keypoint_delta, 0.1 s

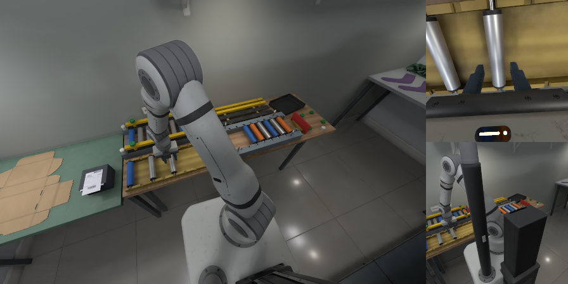R -229 675 402, 0 100 0, 94 0 33, 45. Base. Camera 740, 0 79 61, 100 0 0

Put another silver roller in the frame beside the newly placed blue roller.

R500511500500500500500500500
